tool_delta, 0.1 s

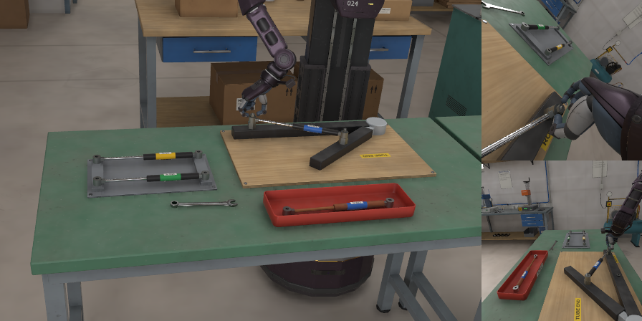R 83 776 1700, 0 100 1, -95 1 -30, 14, tips 14 20 90, 16 57 92, 5 37 59, -8 33 52, -18 33 47. Base. Camera 843, 3 48 88, 100 -6 0

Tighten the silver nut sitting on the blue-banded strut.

R501503500500501437498t500502500i500500500m500500503r500500502l500500501 B500500500
